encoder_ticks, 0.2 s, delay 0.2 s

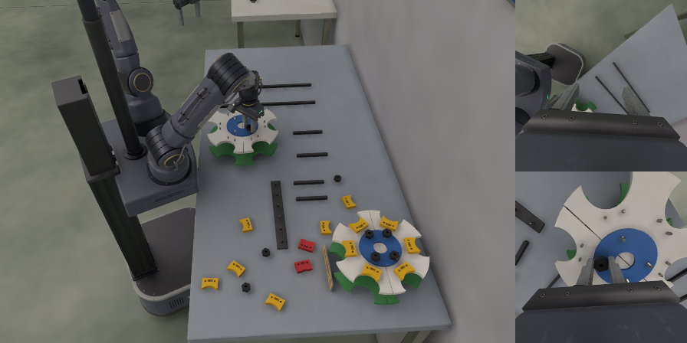R joints -4 37 22 109 -41 52 -151, 412 -80 970, 0 1 -100, -42 91 0, 26. L joints 20 0 8 85 -20 91 -80, 365 387 1221, 0 0 -100, 92 39 0, 81. Torso joints 573. Base. Camera -81 -1185 2036, 29 61 -74, 90 -44 -1
2002,2465,2300,3294,1582,2641,327,26,2271,2046,2138,3018,1822,3079,1143,81,573,0,0,2048

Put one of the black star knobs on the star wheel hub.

1966,2458,2255,3295,1609,2626,514,14,2271,2045,2138,3018,1822,3080,1142,81,573,0,0,2048
